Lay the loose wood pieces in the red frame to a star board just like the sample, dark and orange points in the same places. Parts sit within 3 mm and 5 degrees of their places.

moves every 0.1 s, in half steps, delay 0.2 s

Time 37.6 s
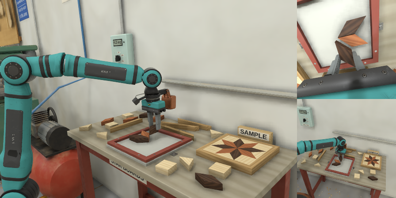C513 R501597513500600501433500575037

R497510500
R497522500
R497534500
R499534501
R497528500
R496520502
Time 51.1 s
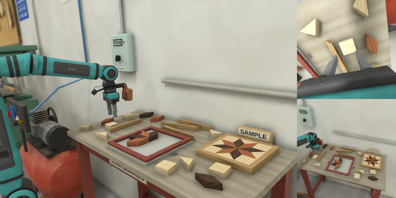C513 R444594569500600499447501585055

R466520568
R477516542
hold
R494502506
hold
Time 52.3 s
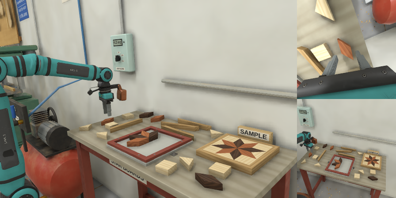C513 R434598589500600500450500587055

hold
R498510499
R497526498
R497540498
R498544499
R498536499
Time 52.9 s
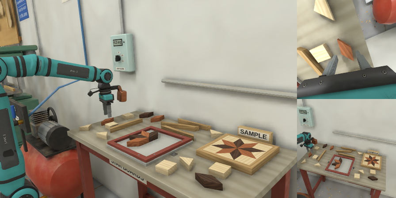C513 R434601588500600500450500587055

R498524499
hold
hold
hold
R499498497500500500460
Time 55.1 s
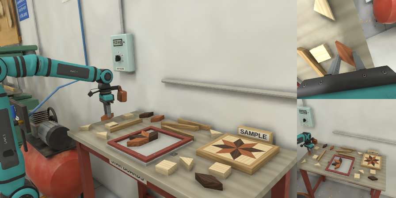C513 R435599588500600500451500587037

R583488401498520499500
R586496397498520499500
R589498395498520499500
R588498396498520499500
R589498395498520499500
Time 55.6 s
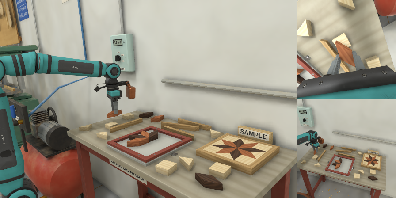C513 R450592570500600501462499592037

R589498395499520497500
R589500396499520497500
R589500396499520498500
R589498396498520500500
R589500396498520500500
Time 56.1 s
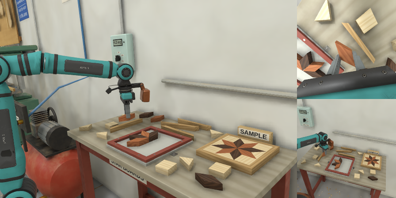C513 R469592548499600501476499597037

R588498396498520500500
R588500396498520498500
R589500396498520498500
R587504397498520498500
R581512404498518500500
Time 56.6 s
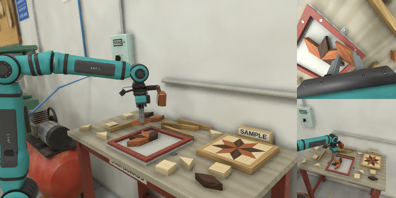C513 R488592526499600501491499600037

R572518416498516500500
R554520440498512500500
R533516463
R513506483
hold
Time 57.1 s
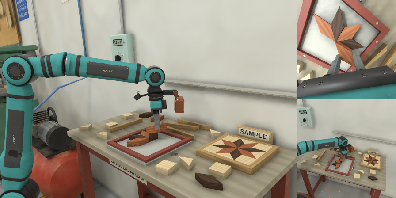C513 R505595506499600500504500600037

R498498500500500498500
hold
hold
R498512502
R498524504
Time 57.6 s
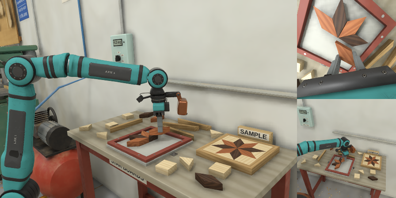C513 R507596504500600500506500600037

R498536504
R498536502
R496530502
R496520502
R494510504
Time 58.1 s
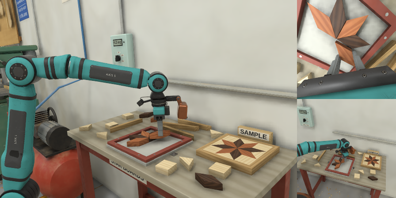C513 R507601504500600500506500600037

hold
hold
hold
hold
hold
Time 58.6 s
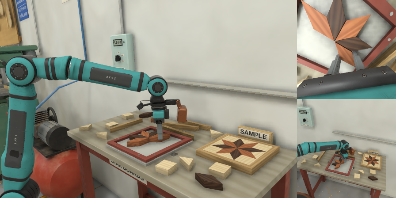C513 R507605505500600500506500600037

hold
R496498502
R496498504
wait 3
R498496500500500500511
hold
hold
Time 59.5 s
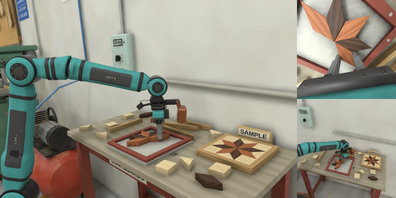C513 R507605505500600500506500600037

R498498500
hold
R498492500
R500482498
R503462488500502500500
R510446469500504500500
R523446441500508500500
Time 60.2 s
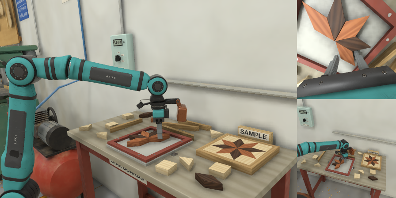C513 R507603505500600500506500600048

R532456414500510500507
R542476390500514500500
R545488381500514500500
R544496378500514500500
R546498378498514500500
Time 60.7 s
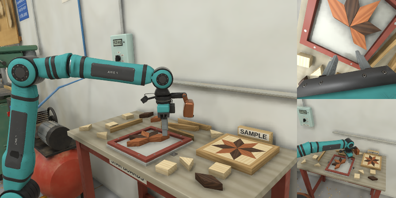C513 R513594489500600500513500599055

R545496377498514498500
R545498378498514498500
R544498379498514498500
R546498379498514500500
R546498377498514500500
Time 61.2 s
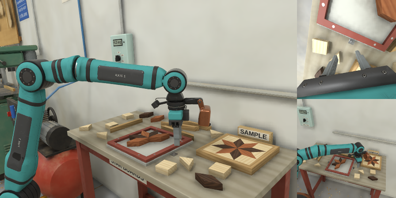C513 R523594462500600500523500597055

R545496378500514500500
R545498378499514498500
R546502380499514498500
R542512388498514501500
R536518401498512501500
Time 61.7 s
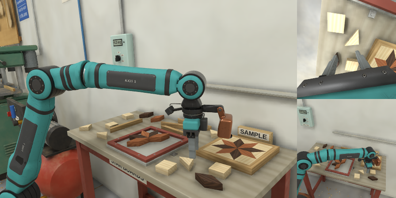C513 R534594435500600501533499594055

R526518430
R515512457499504498500
R506504482
hold
R498498501
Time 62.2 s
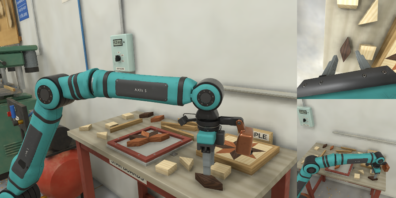C513 R541598418500600500540500592055

hold
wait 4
R497494503
hold
hold
R498496501
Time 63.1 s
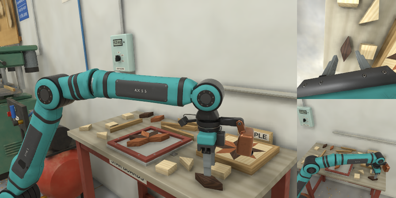C513 R541598418500600500540500592055

hold
hold
R498512501500502500500
R497526499
R497540499
R497542499
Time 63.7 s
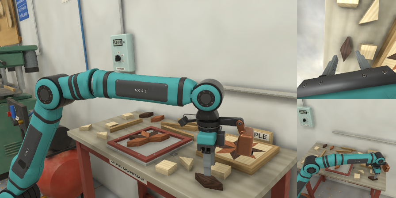C513 R541599418500600500540500592055

R498536501
R498524501
hold
R496502502
hold
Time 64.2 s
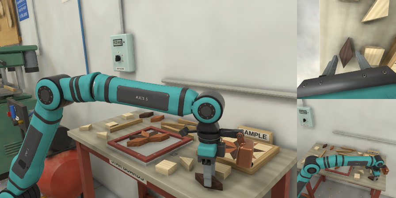C513 R541607418500600500541500591055

R498496501500502500460
R498496501500502500460
R498496501500500500460
R496498502500500500490
R498496501500500500490
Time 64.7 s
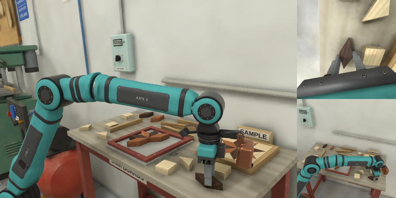C513 R541608418500600500541500591037

R498496501500500500490
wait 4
R498490501
R496480502
R497458503
R494436507499502498500
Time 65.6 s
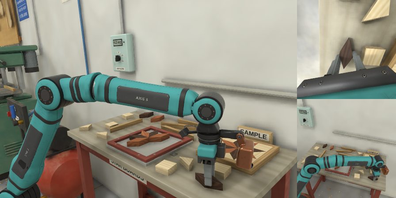C513 R541608418500600500541500591037

R484424523500510500500
R466426542500520500500
R447446569500534500500
R431468589498544501500
R421484604500550500500
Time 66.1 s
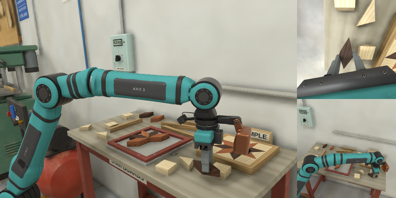C513 R539596421500600500546500589037

R418492607500552500500
R417494608500552500500
R418496608500552500500
R418498609500552500500
R416496610502554501500
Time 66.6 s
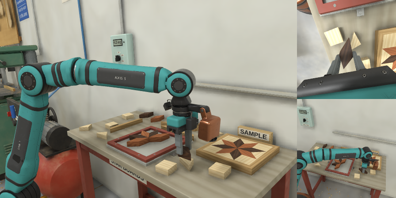C513 R523592441500600500574500567037

R416496608502554501500
R417496608502554501500
R418498609500552500500
R417502607500552500500
R423510602500548500500
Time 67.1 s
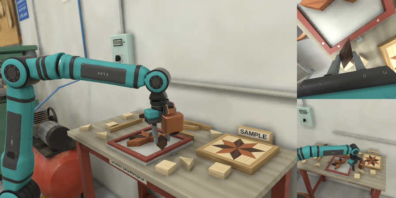C513 R506592465500600500595500532037

R432516590502544500500
R450518564502532500500
R469514539502520502500
R485506518
hold
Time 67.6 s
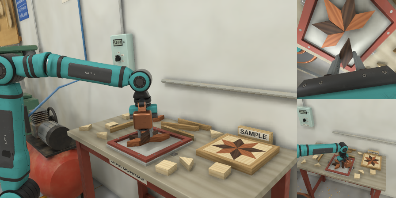C513 R490595485500600500600500497037

R498498502500500500500
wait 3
R498498500
hold
hold
R498512498
R498524498
R498536498
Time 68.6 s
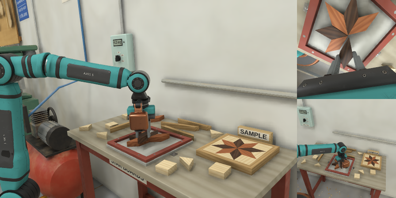C513 R489596488500600500600500494037

R498536500
R496528502
R496520504
R496510506
R496504506
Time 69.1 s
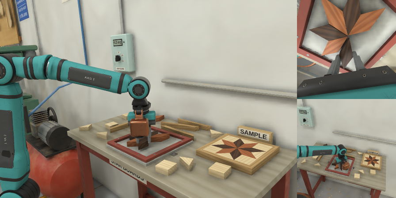C513 R489603487499600500600501494037

hold
hold
hold
R498498502500500500511
hold
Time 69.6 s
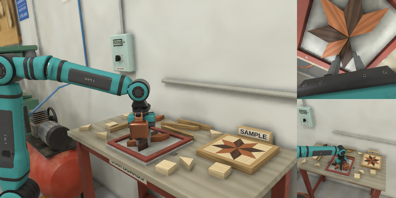C513 R488605488500600500600500494037

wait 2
R498496500
R498490500
R498482502
R499464514500502498500
R502452532502504496500
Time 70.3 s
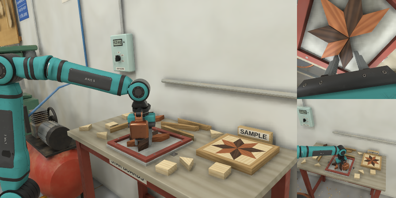C513 R488605488500600500600500494048

R508454566506510494500
R513468595507514491503
R518482617509518491500
R519490629511518491500
R519496633513520490500
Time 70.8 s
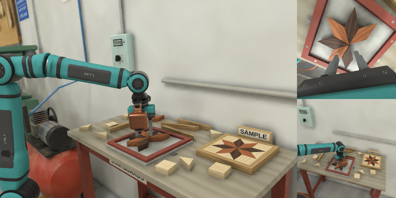C513 R490597497503600502599498489051

R519498635514520489500
R519498635514520489500
R518498636514520490500
R518498636514520490500
R518498635516520491500
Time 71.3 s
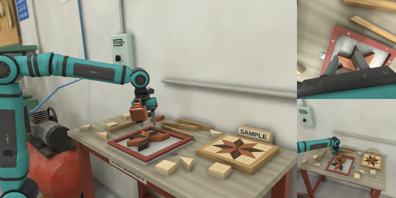C513 R494596526511599509596492474051

R521496635516520490500
R521496633518520491500
R520498635516520491500
R519502632516520492500
R517508623516518492500
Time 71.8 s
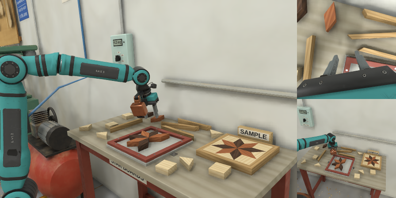C513 R499596555520597517590489459051

R515514608514514492500
R510516577511510496500
R506512548508506497500
R503506519
hold
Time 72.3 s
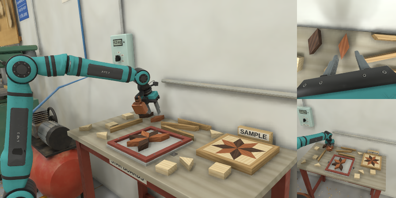C513 R503598580527593523584489447051

hold
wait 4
R498498497
hold
hold
hold
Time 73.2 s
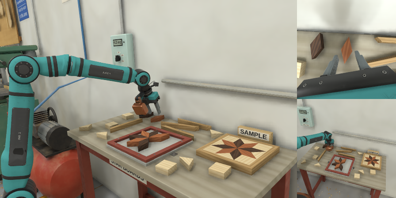C513 R503599583527593525583490445051

R504510502
R509524506
R512540511
R513542513
R509534511
R506522506
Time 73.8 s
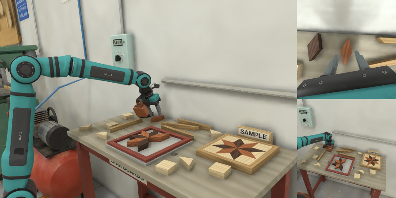C513 R504603584527593525583490445051

R504510502
R500502500
hold
R499498498500500500460
R499496498500500500460
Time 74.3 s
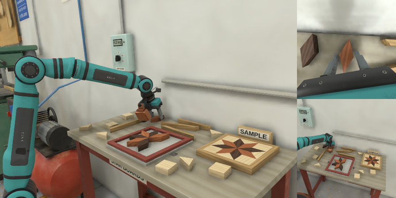C513 R506608585527593525583490445051

R499498498500500500460
R499496498499500498490
R499498498499500498490
R497496499500500500490
hold
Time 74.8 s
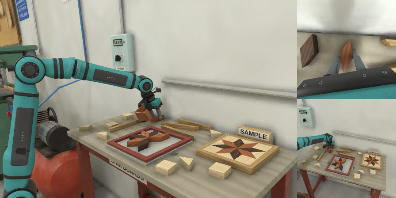C513 R506608585528593525583490445038

hold
R499498498
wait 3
R498494497
R496492498
R495488496
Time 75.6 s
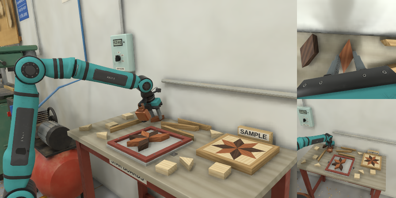C513 R506608585527593525583490445038

R495488496
R492488491
R486490486
R467492469
R451494451
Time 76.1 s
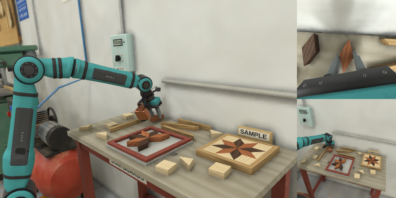C513 R505607585527593525583490445038

R438496438
R437496436
R453498450
R469500468
R486504486
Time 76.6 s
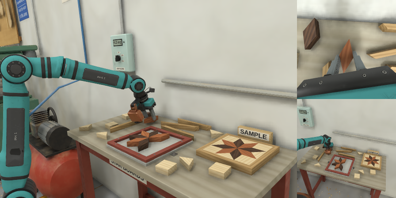C513 R496606575528593525583490445038

R494508494
R496508498
R497506499
R497502499
hold
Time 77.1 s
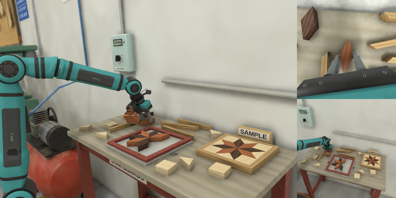C513 R492608571527593525583490445038

hold
hold
R499498498502500499513
hold
hold
hold
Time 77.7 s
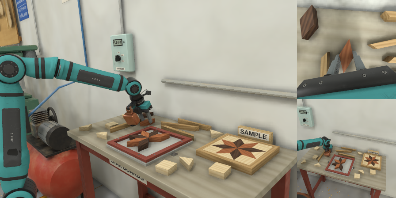C513 R492608571527593525583490445038

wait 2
R499490498
R500482500
R499460498
R497444499
R497434499497500502500
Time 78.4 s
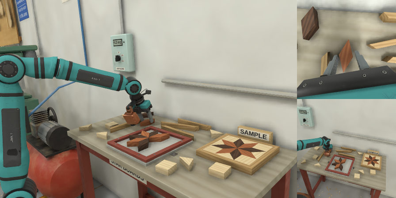C513 R492607571528593525583490445051

R497438499494500506504
R499458498487500513500
R498478497482500519500
R498494497476500525500
R496502498474500529500
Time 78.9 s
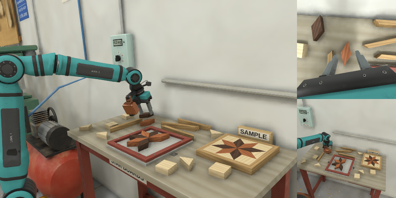C513 R492595571524595521584491446055

R495510496475500531500
R495516496477500527500
R495516496484500520500
R496510498490500511500
R497504499496500505500
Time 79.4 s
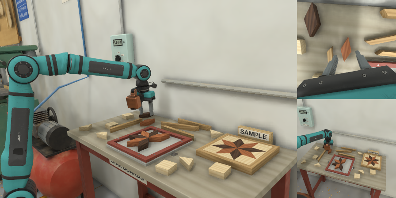C513 R491597570504600503585499447055

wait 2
R499498498
hold
R499500498
R499512498
R499526498
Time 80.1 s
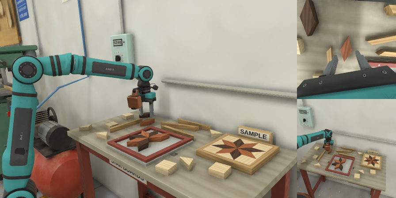C513 R491598570500600500585500447055

R499538498
R497542499
R497536499
R497526499
hold
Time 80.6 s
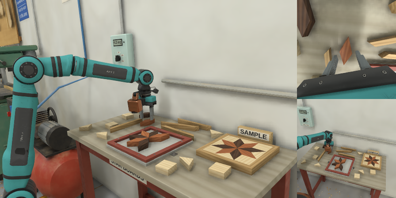C513 R491604570500600500585500447055

hold
hold
R499498498500500500460
R499498498500500500460
R499498498500500500460
